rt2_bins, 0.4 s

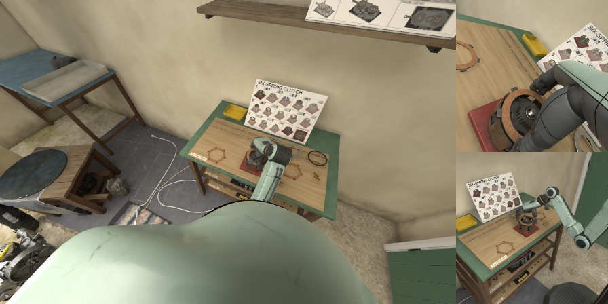R 540 76 98, 9 5 -99, 85 52 10, 114, tips 20 -12 148, 31 119 151, 8 123 150, -14 51 71. Base. Camera 58 20 767, 53 25 -81, 43 -90 0

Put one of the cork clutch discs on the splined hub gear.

0 128 128 121 127 136 128 36 128 128 128 128 128 128 128 128 128 128 128 128 128 128 128
